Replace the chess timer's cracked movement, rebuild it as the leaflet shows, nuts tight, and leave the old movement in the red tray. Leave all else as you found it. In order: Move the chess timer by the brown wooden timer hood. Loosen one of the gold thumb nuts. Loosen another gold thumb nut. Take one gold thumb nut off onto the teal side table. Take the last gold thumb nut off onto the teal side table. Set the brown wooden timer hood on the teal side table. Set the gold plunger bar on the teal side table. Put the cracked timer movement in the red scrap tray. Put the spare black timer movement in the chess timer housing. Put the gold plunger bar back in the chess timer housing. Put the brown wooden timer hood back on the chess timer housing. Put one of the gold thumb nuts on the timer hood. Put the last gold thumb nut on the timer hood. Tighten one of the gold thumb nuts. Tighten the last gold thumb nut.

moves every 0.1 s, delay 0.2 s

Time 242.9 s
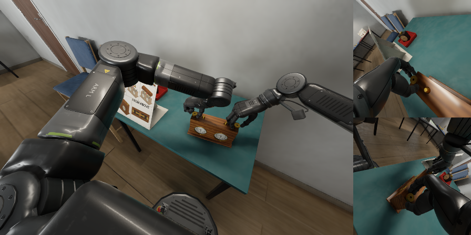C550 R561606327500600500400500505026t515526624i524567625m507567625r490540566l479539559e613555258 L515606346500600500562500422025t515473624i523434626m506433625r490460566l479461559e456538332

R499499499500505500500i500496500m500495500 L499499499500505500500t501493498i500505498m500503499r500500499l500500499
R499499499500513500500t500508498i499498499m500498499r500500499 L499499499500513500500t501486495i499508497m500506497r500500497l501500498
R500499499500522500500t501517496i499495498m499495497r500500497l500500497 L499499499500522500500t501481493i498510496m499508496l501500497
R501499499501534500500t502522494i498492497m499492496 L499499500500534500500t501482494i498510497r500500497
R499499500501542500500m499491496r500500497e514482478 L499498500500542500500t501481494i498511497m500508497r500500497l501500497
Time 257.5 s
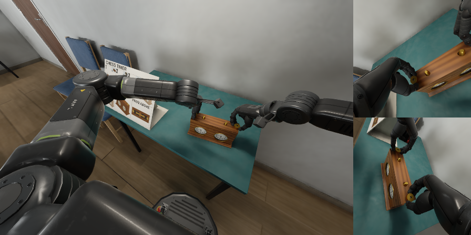C550 R561607327500600500458500591018t515529624i523563625m506563625r490540564l479539558e618534247 L516606346500600500460500408019t515470624i524437625m506437625r490460566l479461559e426557331

R499498500500543500500t503516496i499492498r500500497l500500498e495525517 L500499499500542499500t500485496i499508498m500509497r500500497l501499497e479492493
R499498500500542500500t503518495i499491497m500492497r500500497l500500498 L499499499500541499500t500483494m500509496r500500497
R500499499500541500500t504521494i499491497l500500498 L500498499500540499500t501480493i498510497m500511495r500500497l500500498
R500499499500541499500r500501497l500501498e476497530 L500499499500540500500r500500497l500500498
R500498499500541499500i498491497l500501498 L500499499500540500500l500500498
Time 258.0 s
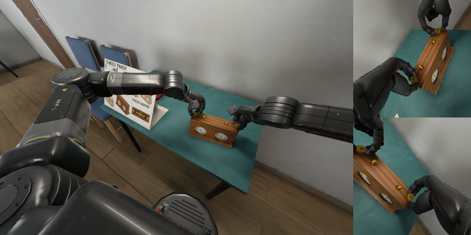C550 R561606327500600499524501597017t513530624i524562625m506563625r490540560l479540554e615539254 L516606346500600500412500453017t516469624i524437625m506437626r490460561l479460555e416553328

R500499500500542500500t505520493m499491496e472498529 L500498499500542500500m500510496r500499498l500499498e514517504
R500499500500547500500r499501499l500501499e468499530 L500498499500547500500e524526506
R500499499499550500500e465500530 L500499499500550499500
R500499499499542500500e469495523 L500499498500542499500t500480493r499499499l500499499
R500498499499530500500m500492497r500502499e476490515 L500498498500530500500
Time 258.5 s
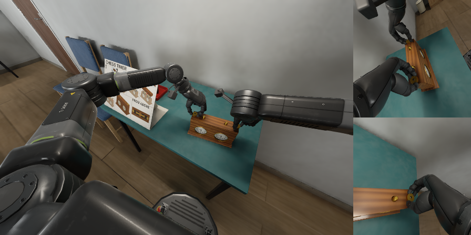C550 R561606328500600500585500553017t514530624i524562625m506562625r490541557l478541551e602538269 L516606346499600500404500528017t516469624i523438625m506438625r490459557l479460552e421560330

R500498498500516500500 L500498498500517500500t499483495i499508498m500509497r500499499l500499499
R500498498500506500500 Lt499486496i499506498m500507497r500499499
hold
R500498499499500500500t505517495i498491497m500493497 Lr500499499
Rt505513496i498493498m500495498
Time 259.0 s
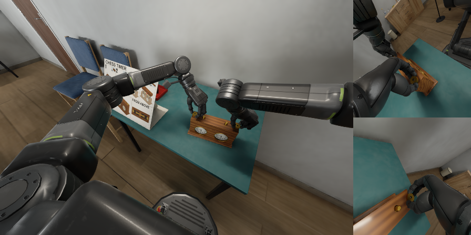C550 R561606327500600500600500509017t514530624i524562625m506563625r490543556l478542551e593536275 L516606346501600499427501568017t515470624i524438625m506437626r490458556l478458551e432562331

hold
Rt503510497i499495498m500496498 Lt500490497i500504499m500505498
Rt500503499i500498499m500499499 L501499499501499501500t500497500i500501500m500502500
R500499499500499500500t499500500i501500500m500501500 L500499499501498501500t500501500i500499500m500499500
R500499499500497500500t499499500i500501500m500501500 L500499499500497500500t500501500i500499500m500499500
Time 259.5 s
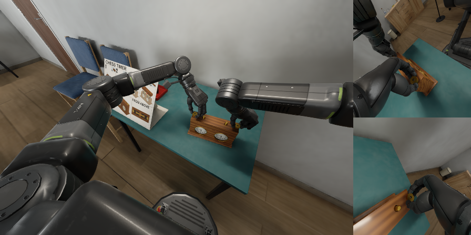C550 R561606327500600499600500509018t515530624i523563625m506563625r490543556l478542551e592536276 L516606346501600499427501568018t515470624i523438625m506437626r490457556l478458551e432562331

R500499499500494500500t500498500i500501500m500502500 L500499499500495500500t500501500i500498500m500498500
R500499499500486500500t500498500i500502500m500502500 L500499499500487500500t500502500i500498500m500498500
R500499499500476500500t500496500i500505500m500505500r500499502l500499501e513492489 L500499499500476500500t500505500i500495500m500494500r500501502l500501501
R500499498500464500500r500498504l501498503 L500499498500464500500r500502504l500501504
R500498498500456501500t501497500r500497505l501498505 L500498498501455500500t500502500r500503504l500501503
